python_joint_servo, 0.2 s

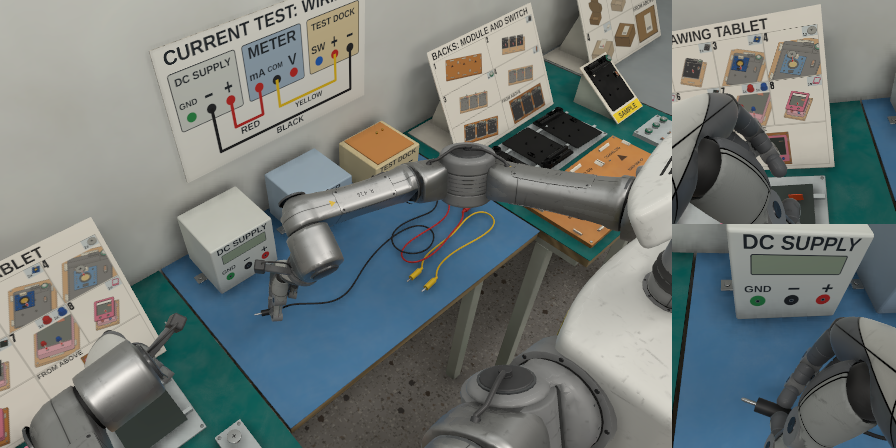R joints 83 2 -64 68 -131 86 -64, 579 266 59, -6 44 -90, 85 -45 -28, 0, tips 18 40 122, 19 60 123, 7 49 68, -11 46 60. L joints 60 116 -74 104 -65 32 -155, 528 514 203, 13 -36 -92, -93 -36 1, 11, tips 16 -31 122, 18 -70 124, 7 -47 80, -11 -44 72. Torso joints 612. Base. Camera -11 566 951, 55 -44 -71, -64 -77 -3
right.servo_j([1.448, 0.035, -1.115, 1.193, -2.280, 1.499, -1.112])
right.gripper.move(0.000)
right.move_thumb(0.018, 0.040, 0.122)
right.move_index(0.019, 0.060, 0.123)
right.move_middle(0.007, 0.049, 0.068)
right.move_ring(-0.011, 0.046, 0.060)
left.servo_j([1.040, 2.022, -1.299, 1.807, -1.130, 0.558, -2.705])
left.gripper.move(0.011)
left.move_thumb(0.016, -0.031, 0.122)
left.move_index(0.018, -0.070, 0.124)
left.move_middle(0.007, -0.047, 0.080)
left.move_ring(-0.011, -0.044, 0.072)
torso.move(0.612)
base.move(0.000, 0.000, 0.000)

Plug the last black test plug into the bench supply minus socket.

right.servo_j([1.444, 0.038, -1.073, 1.134, -2.251, 1.537, -1.025])
right.move_thumb(0.021, 0.068, 0.108)
right.move_index(0.025, 0.035, 0.106)
right.move_middle(0.007, 0.048, 0.068)
left.move_index(0.018, -0.070, 0.123)
left.move_middle(0.007, -0.048, 0.080)
